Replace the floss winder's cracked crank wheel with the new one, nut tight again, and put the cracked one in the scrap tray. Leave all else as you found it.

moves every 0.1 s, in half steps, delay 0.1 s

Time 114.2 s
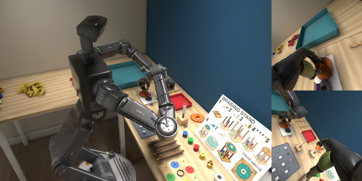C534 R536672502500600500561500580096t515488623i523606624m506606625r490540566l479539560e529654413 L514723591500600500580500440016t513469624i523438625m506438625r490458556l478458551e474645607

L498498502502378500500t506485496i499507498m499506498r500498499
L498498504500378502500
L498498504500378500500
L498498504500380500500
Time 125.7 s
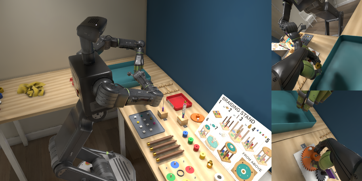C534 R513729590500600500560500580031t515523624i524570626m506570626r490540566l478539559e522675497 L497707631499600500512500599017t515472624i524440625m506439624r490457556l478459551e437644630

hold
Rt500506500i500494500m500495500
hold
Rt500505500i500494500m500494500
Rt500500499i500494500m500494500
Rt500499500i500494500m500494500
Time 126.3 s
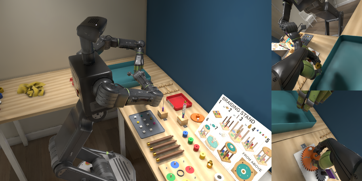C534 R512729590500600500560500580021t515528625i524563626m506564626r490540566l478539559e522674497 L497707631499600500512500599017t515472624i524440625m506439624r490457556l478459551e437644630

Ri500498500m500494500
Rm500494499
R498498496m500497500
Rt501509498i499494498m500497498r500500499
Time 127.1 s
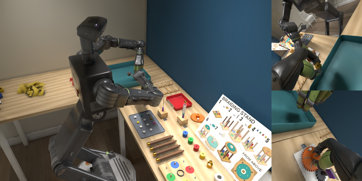C534 R512729590500600500560500580015t515529624i525559626m506558625r490540563l479540557e522675497 L497707631499600500512500599017t515472624i524440625m506439624r490457556l478459551e436644630

R498482498r500500497l500500498
R498472498r500500497l500500498e506482504
R498466498e508478504
R498466498r500501497l500501498
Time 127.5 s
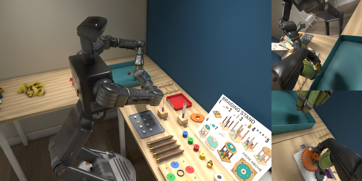C534 R512726590500600500560500580015t515528624i524559626m506558625r490540560l479540554e523672497 L497707631499600500512500599017t515472624i524440625m506439624r490457556l478459551e436644630

R498466498
R498464498t502514496l500501498
R498460498t502516496i498490497m499493497r499501498l500501498
R500456500t502518495m499492496
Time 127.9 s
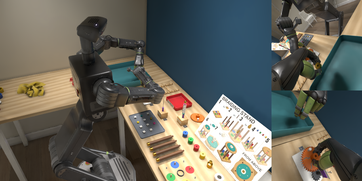C534 R512719591500600500561500580015t515528624i524559626m506558625r490541557l478541552e524669498 L497707631499600500512500599017t515472624i524440625m506439624r490457556l478459551e436644630

R502444504i498489496r499501499
R510436509r500502499e509452513 Li498508497m500504499
R543458512e514446507
R583488513e512466499
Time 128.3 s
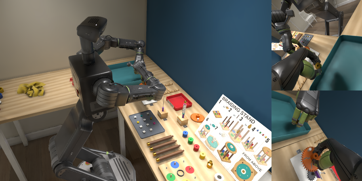C534 R514708592500600500560500580014t514529624i525559626m506557625r490543556l478542551e526660499 L497707631499600500512500599017t515472624i524441625m506439625r490457556l478459551e437644630

R604508508500500502500e509490490
R606514500e507500490
R607514488e509500484
R602514473
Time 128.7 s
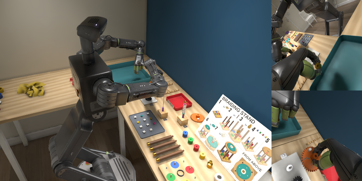C534 R536710594499600499560501580014t514529624i525559626m506557625r490543556l478542551e528659497 L498707631499600500512500599017t515472624i524441625m506439625r490457556l478459551e436644630

R596512459
R593514449
R587514439
R580516430
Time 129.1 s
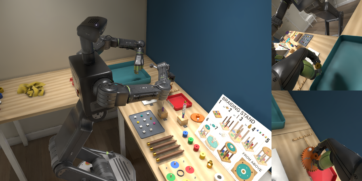C534 R557713586499600500560501580014t514529624i525559626m506557625r490543556l478542551e532660488 L497707631499600500512500599017t515472624i524441625m506439625r490457556l478459551e436644630

R568514428e519504445
R560510431t504518495m500493497e517500451
R545506442
R533506454
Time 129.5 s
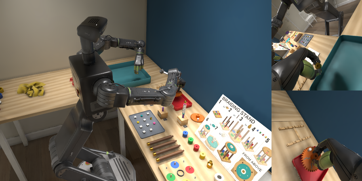C534 R572717572499600500561500580014t515529624i525559626m506557625r490543556l478542551e536661478 L498707631499600500512500599017t515472624i524441625m506439625r490457556l478459551e436644630

R515502473e501512484
hold
R498498498
hold
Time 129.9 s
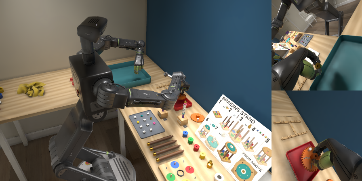C534 R575718567499600500560500580014t515529624i525559626m506557625r490543556l478542551e537663475 L497707631499600500512500599017t515472624i524441625m506439625r490457556l478459551e436644630

R498498498
R500514498
R500532498
R498546498
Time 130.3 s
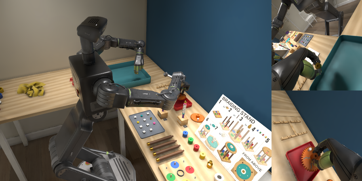C534 R576720567499600500560500580014t515529624i525559626m506557625r490543556l478542551e536664476 L497707631499600500512500599017t515472624i524441625m506439625r490457556l478459551e436644631

R498550496
R498544498
R498534498
R500522498
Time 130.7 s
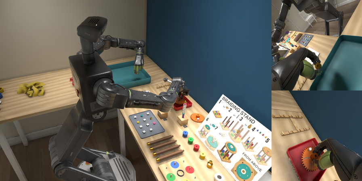C534 R576730568499600500560501580014t515529624i525559626m506557625r490543556l478542551e534669478 L497707631499600500512500599017t515472624i524441625m506439625r490457556l478459551e436644630

R498514496
R498506496 Li498507497m500505497
hold
Rt502518494i497489496
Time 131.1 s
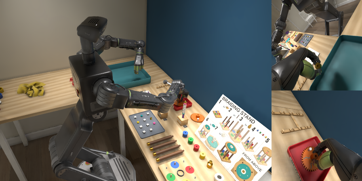C534 R576733567499600500560500580014t515529624i525559626m506557625r490543556l478542551e533670478 L497707631499600500512500599017t515472624i523441625m506439624r490457556l478459551e436644630

hold
Rt501514496i498491497m500495498
Rt501505499i500497499m500498499
Rt500499500i500501500m500501500
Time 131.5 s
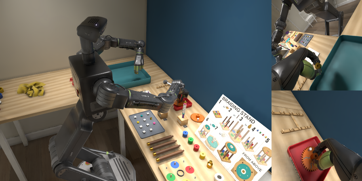C534 R576733567500600500560500580015t515528624i525559626m506557625r490543556l478542551e533670478 L497707631499600500512500599017t515472624i523440625m506439624r490457556l478459551e436644630

R498500498t500497500i500503500m500503500
Rt500495500i500505500m500505500
Rt500484500i500519499m500521500r500498504l500498504
Rt500483500i499522499m500524500l500499503
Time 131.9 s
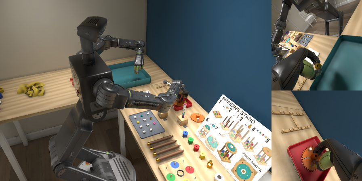C534 R576734567499600500560501580024t515524624i525564626m506562625r490543556l478542551e533670478 L497707631499600500512500599017t515472624i523440625m506439624r490457556l478459551e436644630

Rt500490500i499516500m500517500r500498507l501498505
Ri499506500r500500504l500500503
Rm500501500r500500504l500500503
Rl500500502
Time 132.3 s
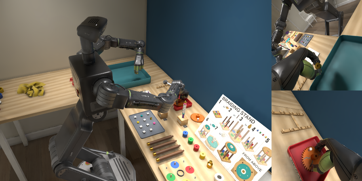C534 R576734568499600500560500580058t515511624i524583625m506583625r490541563l478540557e533670478 L497707631499600500512500599017t515472624i523440625m506439624r490457556l478459551e436644630

Rr500500502 Lt500488497i499507498m500504499
Rr500500502l501500501
Rl501500501
R498492498r500499501
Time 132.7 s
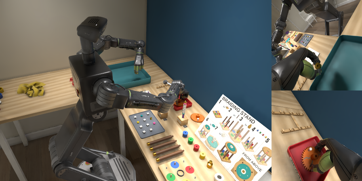C534 R576734568499600500560500580057t515511624i524583625m506583625r490541565l479540558e533670478 L497707631499600500512500599017t514471624i523440625m506438625r490457556l478459551e436644630

R498468496l500499501
R500442494502504500500
R511432479500530500500
R520442461500560500500e515470485
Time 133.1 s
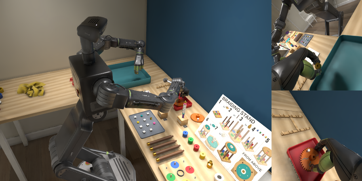C534 R576726567499600500563500577057t515511624i524583625m506583625r490540566l479539560e535666475 L497707631499600500512500599017t513471624i523440625m506438625r490457556l478459551e436644630

R531464444500576500500
R540488430500578500500
R542500424500576500500
R544500424500576502500
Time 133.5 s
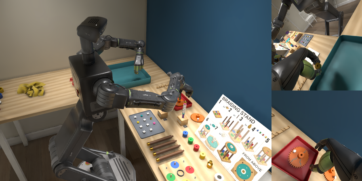C534 R584720555500600500594500534057t515511624i524583625m506583625r490540566l478539560e537665472 L497707631499600500512500599017t513471624i523440625m506438625r490457556l478459551e436644630

R544500426500578502500 Lt503488497m500505498
R540500426500576500500e497496520
R540500426498576500500e496488530
R540500428498574500500
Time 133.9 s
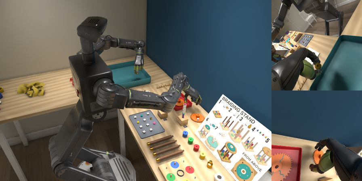C534 R593720539500600501597500477057t515511624i524583625m506583625r490540566l478539560e536664475 L497707631499600500512500599017t514472624i523440625m506439625r490457556l478459551e436644630

R533500438500564502500
R527500447500552500500
R514500469500530500500
hold
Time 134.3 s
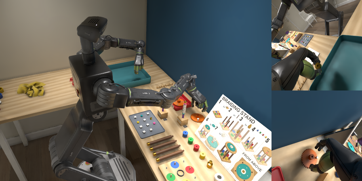C534 R601720527500600500578500438057t515511624i524583625m506583625r490540566l478539560e535662481 L497707631499600500512500599017t515472624i523440625m506439625r490457556l478459551e436644631

hold
R498496498
hold
hold
R498514494t500512500i500488500m500488500
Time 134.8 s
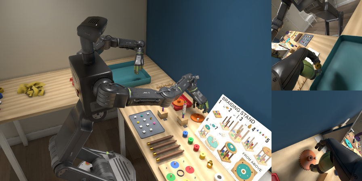C534 R601720527500600500578500437057t515511624i524583625m506583625r490540566l478539560e535662481 L497707631499600500512500599017t515472624i523440625m506439625r490457556l478459551e436644630

R498528492
R499536490t500507500i500493500m500493500
R498536492t500504499i500498499m500499499r500500499
R498534492t500502500i500497500m500498500r500501500
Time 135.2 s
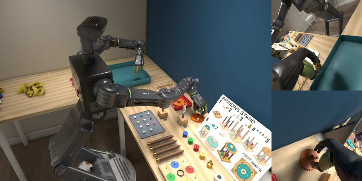C534 R601728526499600500578501437036t515521624i524572625m506572625r490540566l478539560e534666481 L497707631499600500512500599017t515472624i523440625m506439625r490457556l478459551e436644630

R498530496500500498500t500503500i500498500
R498522496t501509498i499495499m500494499r500500498l501501498
R498514496t500503500i500499500m500499500r500499500l501500500 Lt501488497
R498506496t501508499i500496500m500497499r500500499l500500499
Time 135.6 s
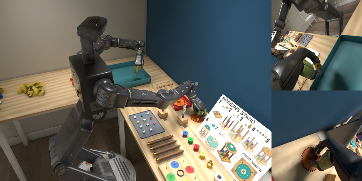C534 R601733525500600500578500437025t515528623i523568624m506568624r490540565l479539559e532668483 L497707631499600500512500599017t515472624i523440625m506439625r490457556l478459551e436644630

Rt500496501i500502501m500502501r500500501l500500501
hold
hold
hold
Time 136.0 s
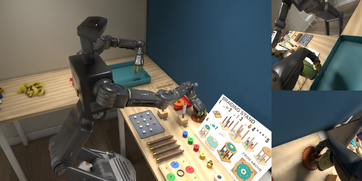C534 R601733525500600500578500437031t515524624i523570625m506570625r490540566l479539559e532668483 L497707631499600500512500599017t514472624i523440625m506439625r490457556l478459551e436644630

hold
hold
R496496496
hold
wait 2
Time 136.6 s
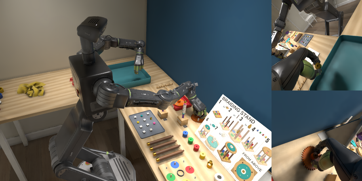C534 R601733525500600500578500437031t515524624i523570625m506570625r490540566l479539559e532668483 L497707631499600500512500599017t514472624i523440625m506439625r490457556l478459551e436644630

R500500496t500505500i500495500m500495500
R502500494
Ri500495500m500495500
R498494496t500504500i500495500m500495500
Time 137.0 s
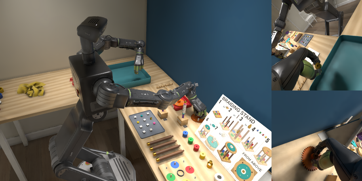C534 R602734525500600500578500437022t515528624i523565625m506565625r490540566l479539559e532668483 L497707631499600500512500599017t514472624i523440625m506439625r490457556l478459551e436644630

R496474496i500495500m500495500
R496452500t500499500i500499500m500495500
R487434515500494500500m500495500 Lt501488497i500506498m500505498
R474428537500488500500t500503499i500497499m500499499e510470501
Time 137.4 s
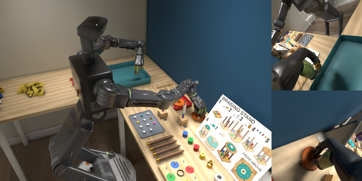C534 R601725526500600500579500438019t515528625i524563626m506560626r490540566l479539559e534665480 L498707631499600500512500599017t514472624i523440625m506439625r490457556l478459551e436644630

R459434560500474500500t500511497i500494498m500498498r500500499l500500499e508472504
R448448575500462500500t501516496i499491498m500495497r500500497l500500497
R442458581500456502500t502517495i499492498m500493497l501500497
R439460583500456502500t500497502i500499501m500498501r500500502l500500501
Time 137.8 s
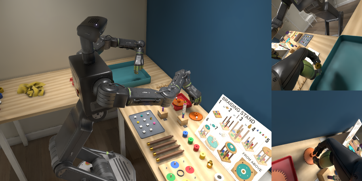C534 R590714542500600500591500459000t516543621i523554624m506554623r490540563l479539557e535661481 L497707631499600500512500599017t514471624i524440625m507439625r490457556l478459551e436644630

R434464581500456500500t499493504i501500502m500500503
R428472578500454500500t499495503i501499501m500499502e495490520
R424478574502454500500t499501501i500496500m500496501e495494518
R418484572502456500500t500505500i500495500e493496522
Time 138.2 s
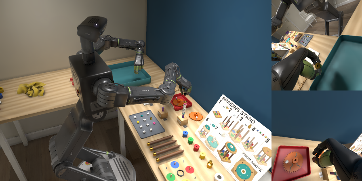C534 R575708559500600500600500492001t515538624i524554625m506553625r490540566l478539559e534660485 L497707631499600500512500599017t514471624i524440625m507439625r490457556l478459551e436644630

R414492567500456500500m500498500
R410494565500456500500t500503500i500499500
R407498559500456502500t501507498i499496499m500496498r500500499
R405500553500454502500t501514494i498492497m499493496r500500497l501500497
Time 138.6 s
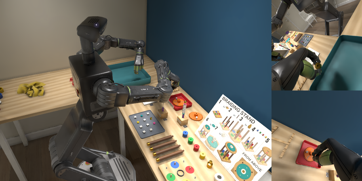C534 R556707573500600499597500525000t515541624i524551626m506551625r490540566l478539559e532660489 L497707631499600500512500599017t514471624i524440625m507439625r490457556l478459551e436644630

R403500549502454500500t501514495e491500520
R401500545502456500500t500504499i499497499m500498499r500500497e489500521
R398500543500456500500t500502500i499499500r500500497l500500498
R398500539500456500500r500500497l500500498e487494527
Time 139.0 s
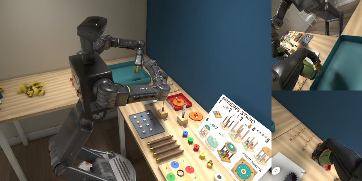C534 R534707584500600499583500556000t515542624i524550626m506550625r490540562l479539556e529661494 L497707631499600500512500599017t514471624i524440625m507439625r490457556l478459551e436644630

R404502533500458502500t500503499m500499499r500501498l500501498e491482526
R414500527500462502500t500503499m500499500r499501500l500501500e489486525
R427500520502470500500l500500501e487498521
R445498515502478500500r500500501l500500502 Lt503488497i498506498
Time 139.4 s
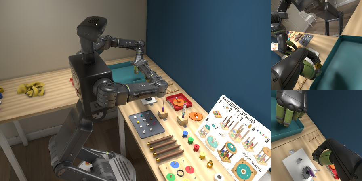C534 R516708590500600499565500576000t515542624i524550626m506550626r490541561l479540555e527659498 L497707631499600500512500599017t514471624i524440625m507439625r490457556l478459551e437644630

R470500506500488500500i500499499r500500501
Rr500500501
Rr500500501l501499501
Rm500499499r500500501
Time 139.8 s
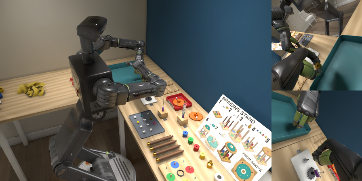C534 R512708591500600499560500580000t515541625i523548625m506550626r490541563l479540557e526659500 L497707631499600500512500599017t515472624i523440625m506439624r490457556l478459551e437644630

Rt501503499r500500501
Rl500500501
hold
Rt500503499
Lt500488497
Rl500500499
Rr500500499
